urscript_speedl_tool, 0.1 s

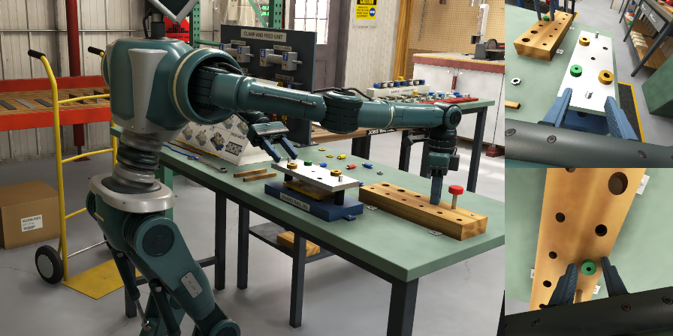R 475 452 1343, 1 100 -2, 40 1 92, 36. L 104 403 1520, 51 48 -71, -81 0 -58, 50. Base. Camera 506, 1 28 96, 100 -3 0

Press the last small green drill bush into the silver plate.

speedl(in_tool([0.000, -0.001, -0.003, 0.07, -0.05, 0.00]), a=5) # right
rq_move(254) # right
speedl(in_tool([0.000, 0.000, 0.000, 0.00, 0.00, 0.00]), a=5) # left
rq_move(140) # left
set_base([0.000, 0.000, 0.00])
